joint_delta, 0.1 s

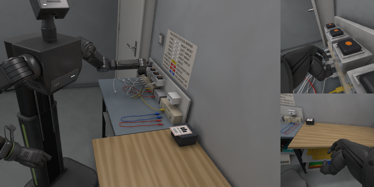R joints -53 41 45 131 95 -64 -9, 269 -316 181, -13 51 -85, 97 26 0, 14, tips 14 20 90, 14 58 91, 6 36 62, -8 34 55, -18 33 50. L joints -13 48 38 73 5 -78 116, 263 776 116, 35 34 -87, 76 -65 5, 2, tips 15 -28 90, 18 -47 92, 5 -39 52, -8 -37 46, -19 -35 43. Torso joints 782. Base. Camera 802 -714 843, -31 81 -49, 91 41 10

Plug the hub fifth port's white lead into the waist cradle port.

Rt500500500i500500500m500500499r500500499l500500500 L515511489480506496490498t503489495i500511494m500501501r500500500l500500500 B500500500
